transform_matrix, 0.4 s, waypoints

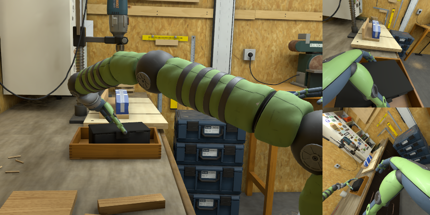R 647 -31 215, -15 96 -24, 99 15 -4, 118, tips 15 -28 141, 23 110 144, 6 110 144. L 745 618 84, 9 -61 -79, -97 -22 6, 118, tips 16 25 142, 23 -114 143, 6 -115 142. Camera -519 593 413, 98 -10 -19, -9 -100 3
right matrix: 0.003 0.988 -0.153 0.647 0.239 0.148 0.960 -0.031 0.971 -0.039 -0.236 0.215; gripper: 0.118; thumb: 0.015 -0.028 0.141; index: 0.023 0.110 0.144; middle: 0.006 0.110 0.144
left matrix: 0.214 -0.973 0.089 0.745 -0.761 -0.223 -0.610 0.618 0.613 0.063 -0.788 0.084; gripper: 0.118; thumb: 0.016 0.025 0.142; index: 0.023 -0.114 0.143; middle: 0.006 -0.115 0.142

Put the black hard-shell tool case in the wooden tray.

right matrix: 0.001 0.988 -0.153 0.647 0.238 0.148 0.960 -0.031 0.971 -0.038 -0.235 0.215
left matrix: 0.213 -0.973 0.092 0.745 -0.760 -0.224 -0.610 0.618 0.614 0.060 -0.787 0.085; thumb: 0.016 0.027 0.141; index: 0.023 -0.116 0.142; middle: 0.006 -0.117 0.141
